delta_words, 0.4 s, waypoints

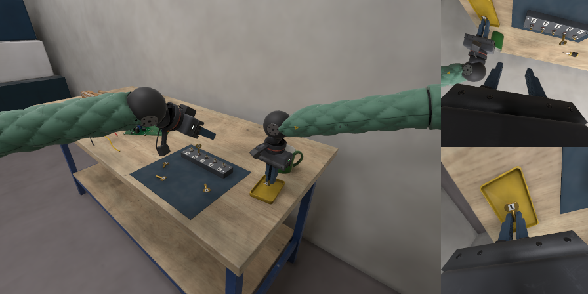R 177 478 629, 0 100 0, -71 0 70, 8. L -47 283 601, 57 58 58, -71 0 70, 49. Camera 519, 0 48 88, 100 0 0

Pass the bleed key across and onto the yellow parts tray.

R down 21 close 8 L right 0
